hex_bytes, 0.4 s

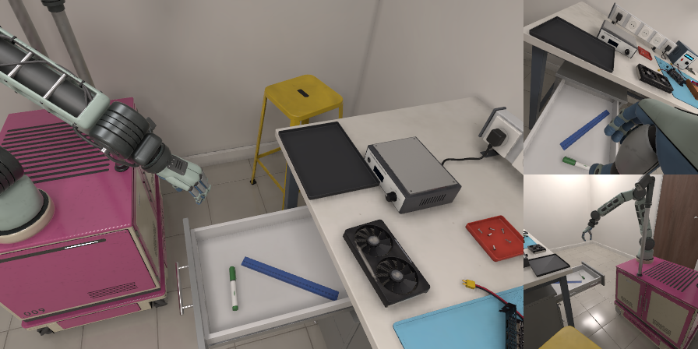R -166 573 520, -7 99 15, 99 8 -10, 37, tips 13 15 104, 18 64 105, 4 65 105, -10 65 102, -24 67 92. Camera 972, 0 71 70, 100 0 0

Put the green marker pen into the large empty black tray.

753BE4AB177F77B5749857FE8137FF8007EF8048008008007F47FC8007FF7ED800
